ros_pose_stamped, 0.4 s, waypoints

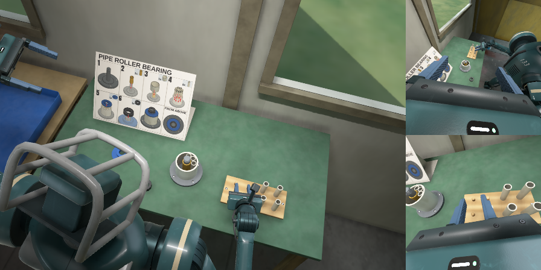R 413 -345 123, 82 13 -56, 16 -99 -1, 34. L 370 264 563, 15 -91 -40, -99 -13 -8, 110. Base. Camera -162 -266 1262, 55 9 -83, 26 -96 7
right_pose: {position: {x: 0.4132, y: -0.3447, z: 0.1231}, orientation: {x: -0.880, y: -0.068, z: -0.469, w: 0.040}}
right_gripper: {position: 0.0335}
left_pose: {position: {x: 0.3695, y: 0.2639, z: 0.5629}, orientation: {x: 0.614, y: -0.568, z: 0.432, w: 0.338}}
left_gripper: {position: 0.1100}
base: {forward: 0.0000, left: 0.0000, turn_left: 0.000}

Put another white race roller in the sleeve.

right_pose: {position: {x: 0.4036, y: -0.3755, z: 0.1135}, orientation: {x: -0.884, y: 0.013, z: -0.467, w: -0.003}}
left_pose: {position: {x: 0.3696, y: 0.2640, z: 0.5629}, orientation: {x: 0.614, y: -0.568, z: 0.432, w: 0.338}}
